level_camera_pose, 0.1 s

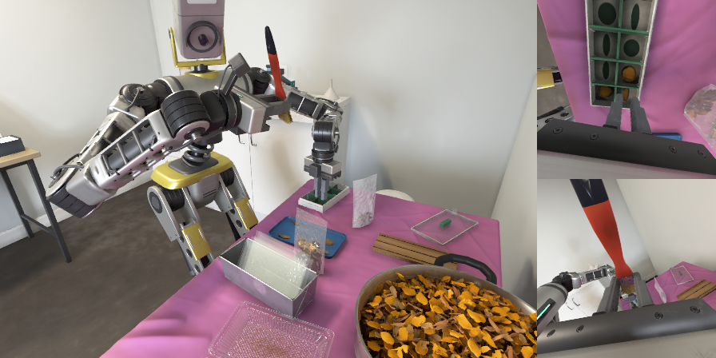R 16 123 619, 71 7 70, 67 25 -70, 25. L 153 472 880, 0 100 0, 67 0 -74, 15. Base. Camera 520, -1 42 91, 100 4 0
R504531405571507570567525430025 L538618470500600500567500426015 B500500500

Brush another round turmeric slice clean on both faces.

R504531405571507570567525430015 L538611468499600500537500407015
